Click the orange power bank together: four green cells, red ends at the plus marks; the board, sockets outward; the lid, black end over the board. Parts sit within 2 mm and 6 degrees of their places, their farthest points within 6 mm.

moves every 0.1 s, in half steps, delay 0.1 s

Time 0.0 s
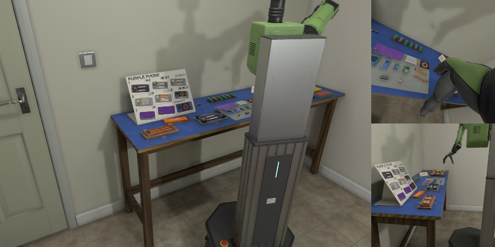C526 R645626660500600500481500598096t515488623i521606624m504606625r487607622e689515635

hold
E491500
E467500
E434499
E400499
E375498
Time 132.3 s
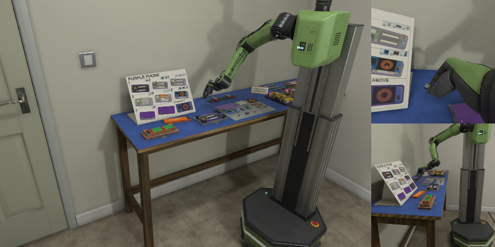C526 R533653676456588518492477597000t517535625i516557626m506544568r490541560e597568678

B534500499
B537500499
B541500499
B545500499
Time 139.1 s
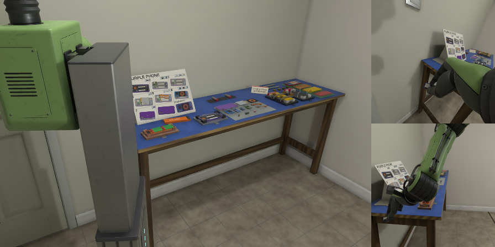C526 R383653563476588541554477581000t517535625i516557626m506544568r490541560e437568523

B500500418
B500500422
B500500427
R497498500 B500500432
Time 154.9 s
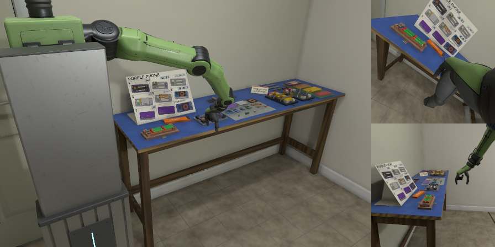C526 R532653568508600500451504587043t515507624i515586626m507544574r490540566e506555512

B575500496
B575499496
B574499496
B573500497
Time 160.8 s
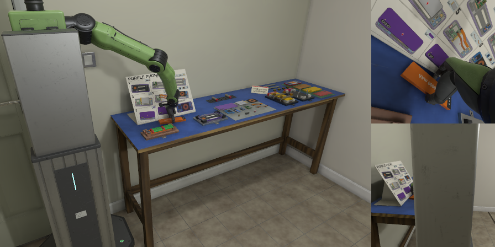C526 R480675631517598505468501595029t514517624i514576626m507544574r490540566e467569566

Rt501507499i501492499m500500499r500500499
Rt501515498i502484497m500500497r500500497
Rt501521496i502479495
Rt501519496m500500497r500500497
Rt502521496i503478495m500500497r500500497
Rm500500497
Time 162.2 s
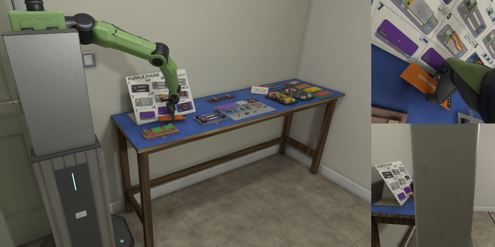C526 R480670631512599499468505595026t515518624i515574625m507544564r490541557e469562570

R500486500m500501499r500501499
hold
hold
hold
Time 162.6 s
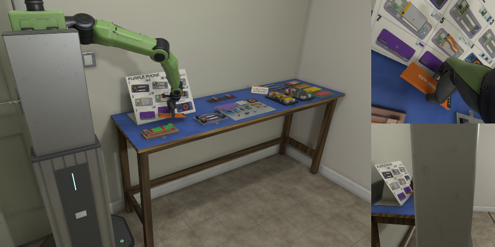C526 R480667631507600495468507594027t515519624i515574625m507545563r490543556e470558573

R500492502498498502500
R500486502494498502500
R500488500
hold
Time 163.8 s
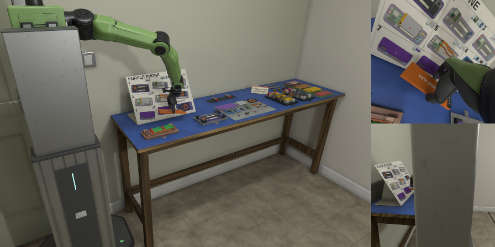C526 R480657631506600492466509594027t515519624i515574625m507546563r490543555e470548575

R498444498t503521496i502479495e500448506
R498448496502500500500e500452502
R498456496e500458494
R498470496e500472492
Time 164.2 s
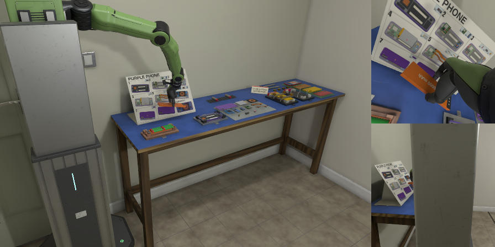C526 R480647631506600492466510594027t516518624i515574625m507546563r490543555e470538575

hold
hold
hold
Rt501521495
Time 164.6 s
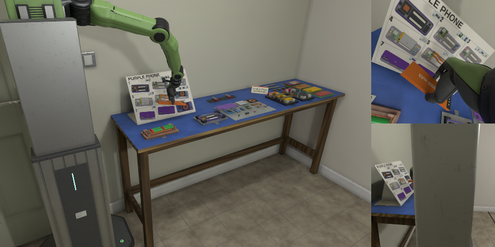C526 R480645631506600493466509594027t516518624i515574625m507546563r490543555e470536575

hold
R500498500 B500500496
B500500482
R502500498 B500500464
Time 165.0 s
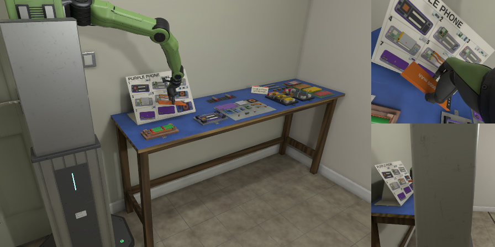C526 R481645630506600493467509594027t516519624i515574625m507546563r490543555e470536575

B500500451
Rt500521495 B500500452
B500500464
B500500482
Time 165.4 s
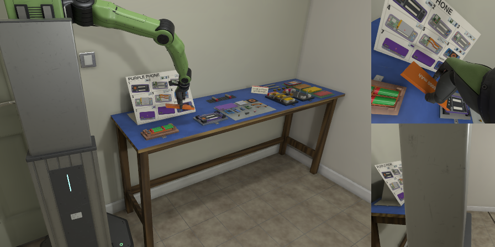C526 R495645612505600492480509598027t515518624i515574625m507546563r490543555e477537558

B501500488
R495498507 B503500480
R500500502 B505500463
B507500448
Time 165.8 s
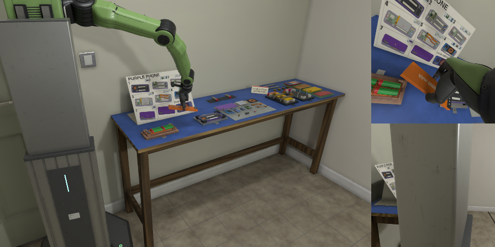C526 R500645606504600492486509599027t515519624i515574625m507546563r490543555e479536553

R505502493 B508500436
R501500496 B509499428
B509499424
B509499424
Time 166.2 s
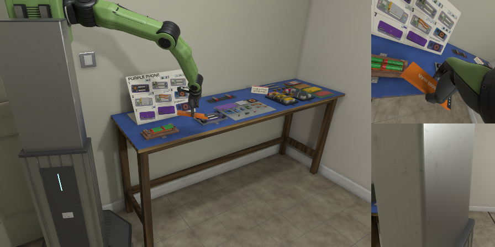C526 R512645583503600491503509600027t515519624i515574625m507546563r490543555e481537538

B509499427
B509499434
B507500444
B505500457
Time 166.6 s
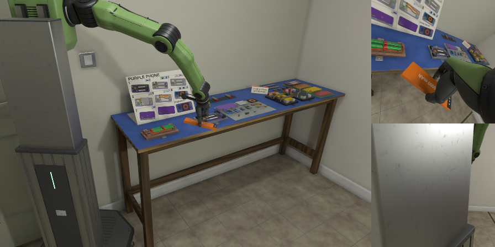C526 R521645553501600491524509597027t515519624i515574625m507546563r490543555e481537512

R499498503 B503500471
R500498503 B502500487
R499498506
hold
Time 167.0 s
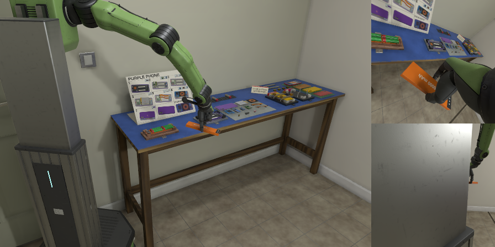C526 R523645545500600491530509595027t515519624i515574625m507546563r490543555e480537507

R498500501
hold
hold
R487488522498502507500
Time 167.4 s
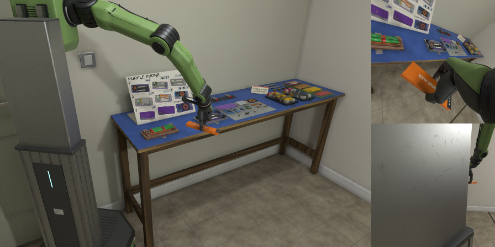C526 R522645546500600491529509595027t515519624i515574625m507546563r490543555e480536507

R471480547497504515500
R458480564498508517500
R454488568499514516500
R461498557500516503500
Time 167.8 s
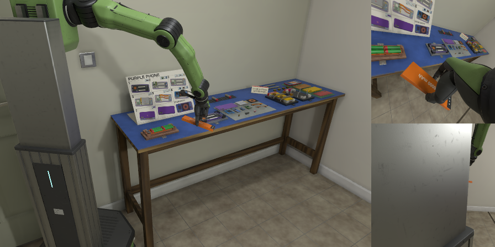C526 R515642557489599489534514593027t515519624i515574625m507546563r490543555e484530514

R471506542498516491500
R481508527495514481500
R487506520492512476500
R490500513489512473500
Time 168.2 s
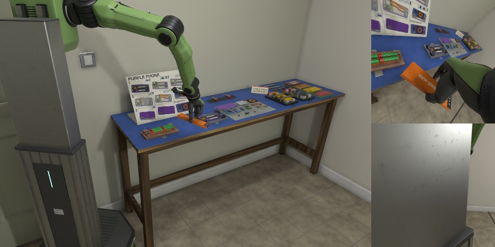C526 R511643564499599487544512589027t515519624i515574625m507546563r490543555e485530515

R489496508489512473500
R487490502489514473500
R485486497491516474500
R484482495493520478500
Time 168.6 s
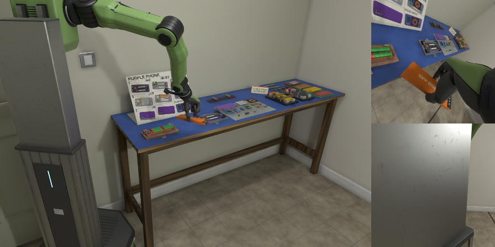C526 R509642564514597480554510584027t515519624i515574625m507546563r490543555e485530514

R482480493496526478500
R480478497501530482500
R477478500505532486500
R474482505511532492500
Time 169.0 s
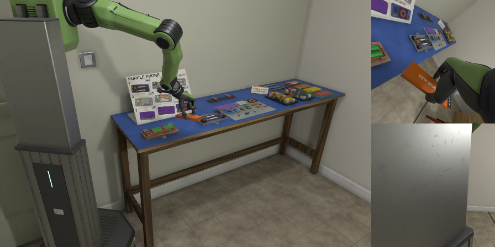C526 R506638563523594475569503572027t515519624i515574625m507546563r490543555e483533512

R472486509515534496500
R471490512519534498500
R471492512518534501500
R471496512520534503500
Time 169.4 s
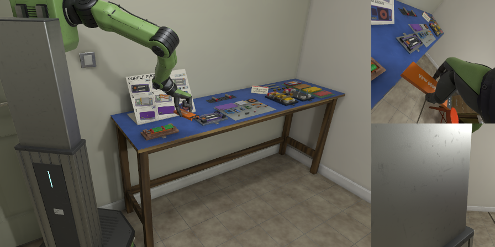C526 R500635565520596480584494553027t515519624i515574625m507546563r490543555e480539508

R471500512521534504500
R471502512521534504500
R473504511519534505500
R473506511518534504500
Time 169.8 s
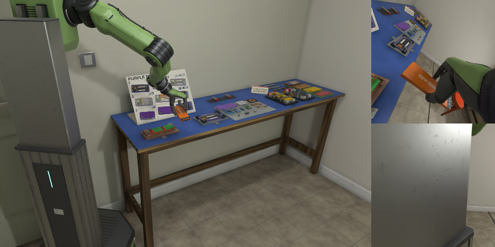C526 R494635568513599490595490530027t515519624i515574625m507546563r490543555e475548504

R471508512516534505500
R471510512516536505500
R473512511515536506500
R473512511514536505500
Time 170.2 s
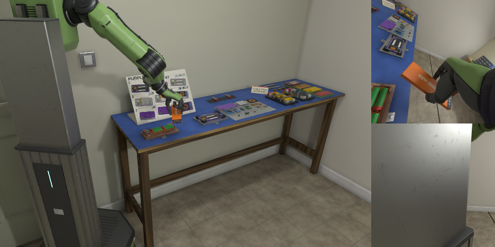C526 R488637571508600499600492504027t515519624i515574625m507546563r490543555e468558503

R474514512512536506500
R474516512509538506500
R474518512508538507500
R471518512508538507500
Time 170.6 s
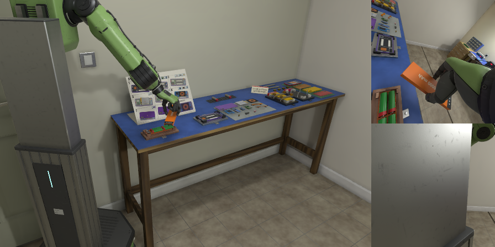C526 R482640573504600506597497477027t515519624i515574625m507546563r490543555e460569505

R471520512505538506500
R470520513503540508500
R468522514500540507500
R467524515500538507500
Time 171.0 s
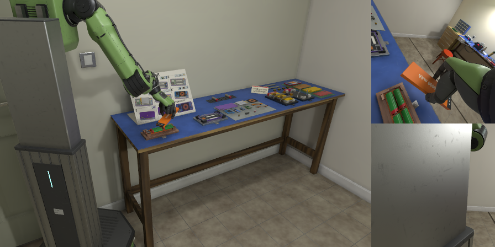C526 R476645576501600508585503448027t515519624i515574625m507546563r490543555e449582513

R465526517499536508500
R467524515498532507500
R471520515499528506500
R483512508500516503500
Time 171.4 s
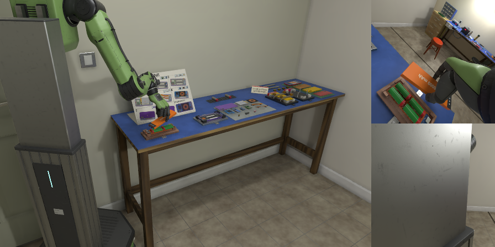C526 R469650580498600508571507430027t515519624i515574625m507546563r490543555e442589522

hold
hold
hold
hold
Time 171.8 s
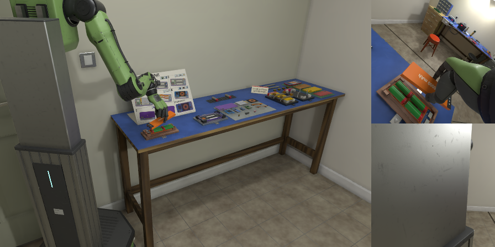C526 R468651580498600508569507428027t515519624i515574625m507546563r490543555e441589523

R498510514497508502500
R496522528492518506500
R491530542487524510500
R490534546486524511500
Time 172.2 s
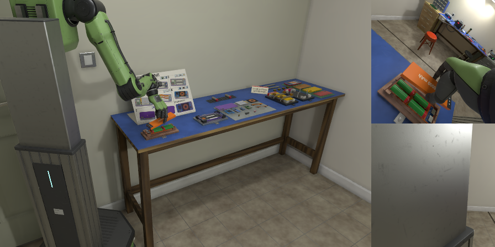C526 R468653583496600504563506422027t515519624i515574625m507546563r490543555e440591528

R487536540486520511500
R488534527486514511500
R491530514490508510500
R495522506493504508500
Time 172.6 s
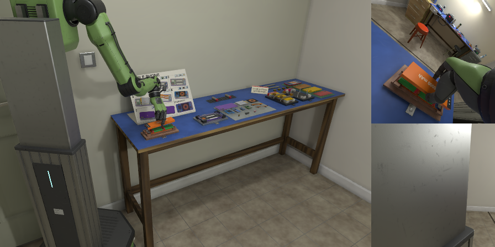C526 R465661590486599494551502414027t515519624i515574625m507546563r490543555e436593548

R498512501
Rt500521495
R500500500
hold
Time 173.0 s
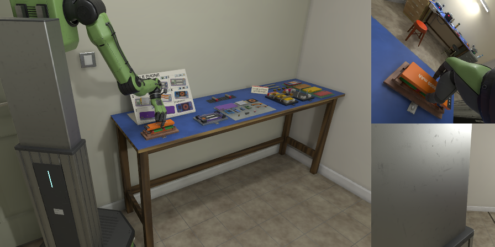C526 R464663590485599493551502414027t514519624i515574625m507546563r490543555e436593549

hold
R501502502498500501500t502518496i503481496
R501506502t502516497i503483497
R501512502t502515497i502484497
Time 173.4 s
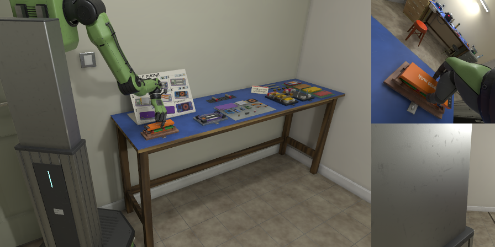C526 R465664591484598493551502414027t513518624i516574625m507546563r490543555e436593550

R500514500500502500500i501485497
R500514500t502514498
R500514500501500502500t502513498i501486498
R500512500
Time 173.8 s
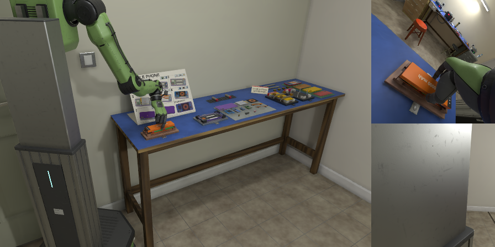C526 R465666591484598493550502413027t514518624i515574625m507546563r490543555e435593551

R498512501i501487498
R500508500t501513498
R500506500t501510499i501490499
Rt500503500i500497500
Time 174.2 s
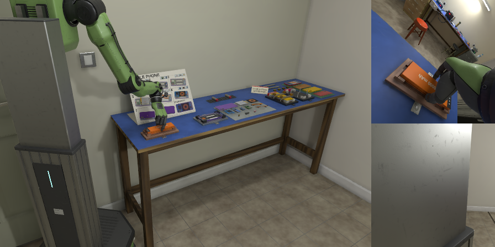C526 R465668591483598493550503414027t514518624i515575626m507546563r490543555e435592552

Rt500499500i500501500
Rt500498500i500502500
Rt500496500i501503500
Rt500495500i501504500
Rt500496500i500504500m500499505r500498505
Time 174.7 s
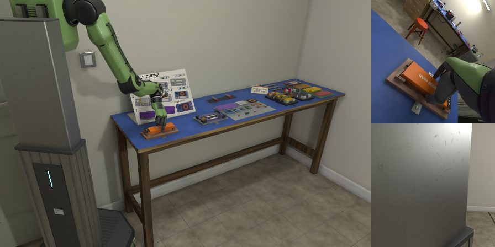C526 R465669591483598493550503414033t514514624i515579626m507546563r490543555e435592552

Rt501498500m500498507r500497506
Rt501500500m500498507r500498508
R497492502i500500499m500500506r500500506
R496482505t500505500i500496499m500500505r500500505
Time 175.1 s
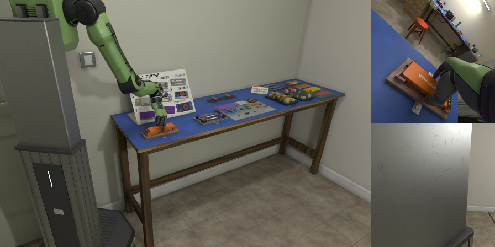C526 R465668591483598493550503414035t515512624i515581626m507543571r490540564e435593552

R495478506t500505500i500495500
R496480505t500505500i500495500
R498486504t500504500i500501500
Rt500504500
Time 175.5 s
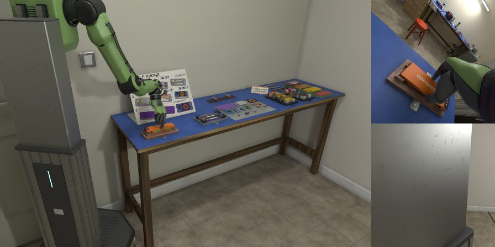C526 R464664592483598493550502414028t515518624i515577625m507544574r490540566e435593552

Rt500504500
Rt500504500
Rt500504500
Rt500504500
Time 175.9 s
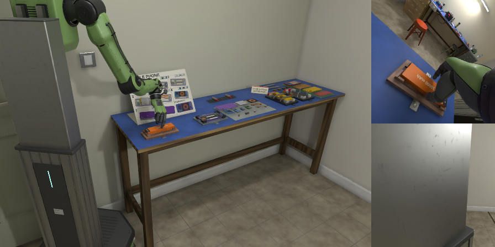C526 R464664592483598493550502414025t515522624i515580625m507544574r490540566e435593552

Rt500504500
Rt500504500
Rt500504500
Rt500504500
